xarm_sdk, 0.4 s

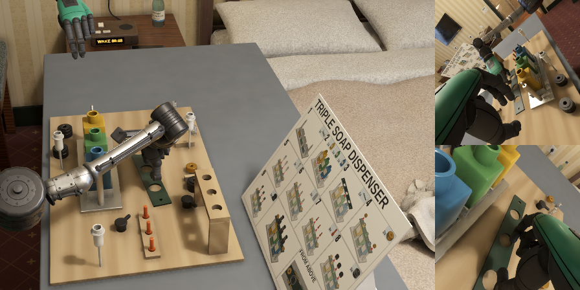R 618 -25 36, 0 1 -100, -13 99 1, 26, tips 15 18 110, 16 75 110, 6 44 73, -10 40 65, -21 39 58. L 476 277 202, 13 -27 -96, -16 94 -28, 31, tips 15 -23 124, 24 -70 125, 6 -70 125, -10 -40 66, -22 -39 59. Base. Camera 483 -1174 902, 20 80 -56, 98 -22 4
right.set_servo_cartesian([617.6, -24.6, 36.5, 179.6, -0.1, -172.2])
right.set_gripper_position(234)
right.move_thumb(15.4, 18.1, 109.8)
right.move_index(16.1, 75.3, 109.8)
right.move_middle(6.0, 43.6, 72.7)
right.move_ring(-9.8, 40.1, 64.9)
right.move_little(-21.4, 39.3, 58.4)
left.set_servo_cartesian([476.0, 276.8, 202.1, -163.4, 4.5, -168.9])
left.set_gripper_position(279)
left.move_thumb(14.9, -23.4, 124.4)
left.move_index(23.7, -69.9, 125.2)
left.move_middle(6.1, -69.9, 125.5)
left.move_ring(-9.8, -39.9, 66.0)
left.move_little(-21.7, -39.1, 59.2)
base.move(0.0, 0.0, 0.0)

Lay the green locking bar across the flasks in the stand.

right.set_servo_cartesian([618.2, -24.5, 26.0, 179.6, -0.2, -172.2])
right.set_gripper_position(270)
right.move_thumb(15.4, 15.2, 106.9)
right.move_index(15.7, 78.7, 107.5)
right.move_middle(6.0, 43.7, 74.8)
right.move_ring(-9.9, 39.7, 65.4)
right.move_little(-21.3, 39.4, 59.6)
left.set_servo_cartesian([476.1, 276.9, 202.0, -163.4, 4.5, -168.9])
left.move_thumb(14.9, -23.5, 124.4)
left.move_index(23.7, -69.6, 125.2)
left.move_middle(6.1, -69.8, 125.5)
left.move_ring(-9.8, -39.9, 65.6)
left.move_little(-21.6, -39.1, 59.3)
base.move(-0.1, -0.1, 0.0)
